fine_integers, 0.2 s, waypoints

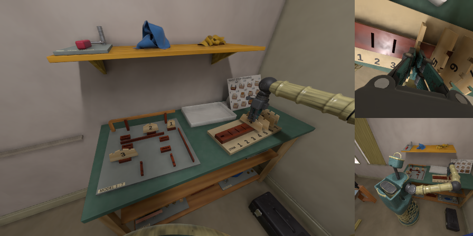R 803 -497 1016, 0 0 -100, 45 -89 0, 6. Base. Head 1 36. Camera 137 1 1484, 81 2 -58, 2 -100 0
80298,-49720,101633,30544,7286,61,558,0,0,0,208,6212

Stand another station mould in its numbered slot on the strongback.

80311,-49678,100584,30614,7297,34,7,-3,0,-3,196,6210
